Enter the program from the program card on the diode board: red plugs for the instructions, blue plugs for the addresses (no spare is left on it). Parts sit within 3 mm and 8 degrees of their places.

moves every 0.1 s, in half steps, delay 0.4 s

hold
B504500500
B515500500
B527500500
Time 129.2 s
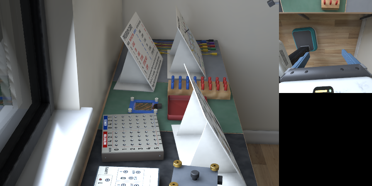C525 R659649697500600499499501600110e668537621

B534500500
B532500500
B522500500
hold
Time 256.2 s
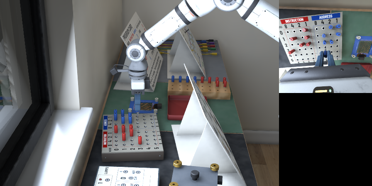C525 R500695624500600500496500600012e573580608

R500530500
hold
R500506500
hold
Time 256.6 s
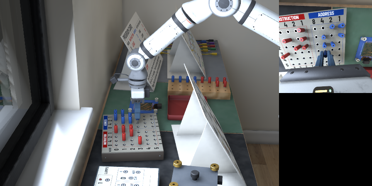C525 R500702624500600500496500600012e571584608

hold
R500500500
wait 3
R500500500500500500510
R500500500500500500506
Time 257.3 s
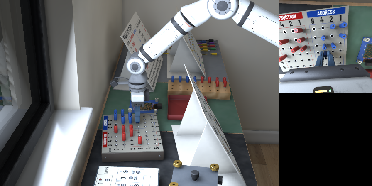C525 R500705624500600500496500600012e570586608

hold
hold
R500492500
R500478500
R502464500
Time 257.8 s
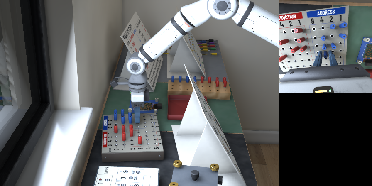C525 R500705624500600500496500600020e570586608

R502456500
R505456511
R514464536
R525472563500502500500
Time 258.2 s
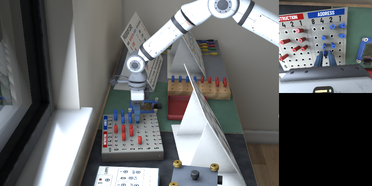C525 R500702624500600500496500600018e571585608

R534484589
R539494601500504500500
R542498606
R542500606500504500500
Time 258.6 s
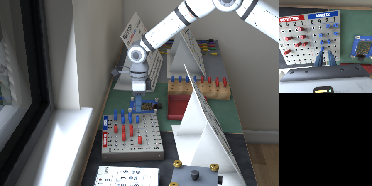C525 R502694629500600500496500600018e574580609

R542500604500504500500
R544502604500506498500
R544502604
R542500604502504500500
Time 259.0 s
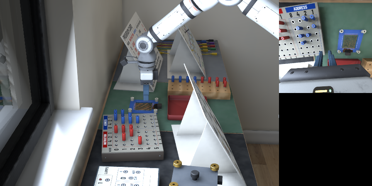C525 R511693651500600500499500600018e580578622

R542500604502504500500
R544500604502506500500
R544502604500506500500
R542502606500506500500
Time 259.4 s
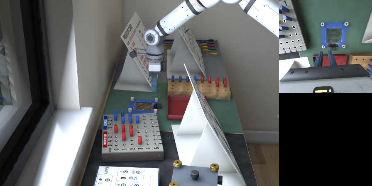C525 R519693670500600499501501600018e583579631

R542502604
R544502604502504500500
R544502604502504500500
R541506599500506500500
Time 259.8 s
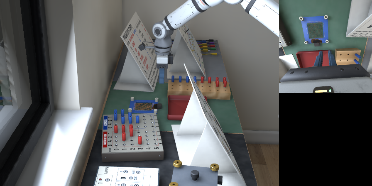C525 R529694694500600499506501600018e589584644

R536514587
R528520568502504500500
R519522545
R509520525
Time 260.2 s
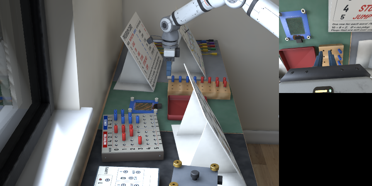C525 R538694715500600500509500600018e594591655

hold
R500502502500500500500
hold
hold
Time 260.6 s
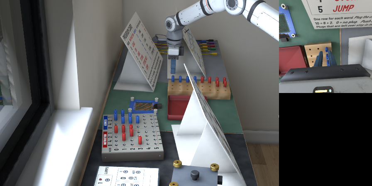C525 R542699725500600500511500599018e596599661

R500510500
R498520500
R498530500
R500532500
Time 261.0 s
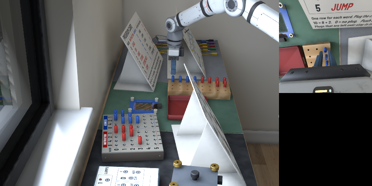C525 R542699725500600500511500599018e596599661

R500526500
R500520500
hold
hold
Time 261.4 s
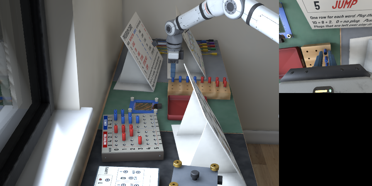C525 R542704725500600500511500599018e595602662

hold
hold
R500500500500500500482
hold
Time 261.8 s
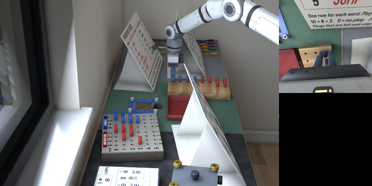C525 R542707725500600500511500599018e595604662

hold
hold
R500496500
R500476500
R500452500
